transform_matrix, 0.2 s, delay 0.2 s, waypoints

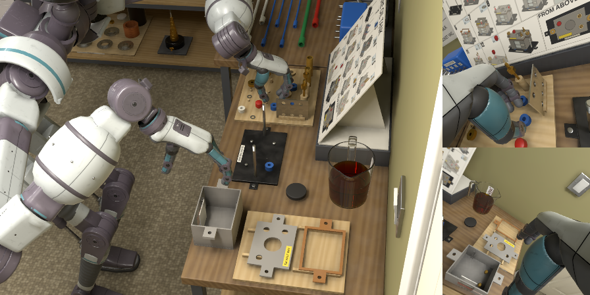R 580 -380 1118, 0 0 -100, 100 0 0, 119, tips 21 -14 152, 30 130 154, 6 130 155. L 679 151 913, -1 0 -100, -87 -50 1, 28, tips 21 -34 153, 34 -82 155, 9 -82 155. Base. Camera 934 -1412 2238, -19 69 -70, 98 20 -7
right matrix: 0.000 1.000 0.000 0.580 1.000 0.000 0.000 -0.380 0.000 0.000 -1.000 1.118; gripper: 0.119; thumb: 0.021 -0.014 0.152; index: 0.030 0.130 0.154; middle: 0.006 0.130 0.155
left matrix: 0.498 -0.867 -0.009 0.679 -0.867 -0.498 0.003 0.151 -0.007 0.006 -1.000 0.913; gripper: 0.028; thumb: 0.021 -0.034 0.153; index: 0.034 -0.082 0.155; middle: 0.009 -0.082 0.155
base: 0.000 0.000 0.000

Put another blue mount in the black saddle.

right matrix: 0.000 1.000 0.000 0.582 1.000 0.000 0.000 -0.379 0.000 0.000 -1.000 1.118
left matrix: 0.498 -0.867 -0.009 0.679 -0.867 -0.498 0.003 0.151 -0.007 0.006 -1.000 0.903; index: 0.034 -0.081 0.154; middle: 0.008 -0.082 0.154
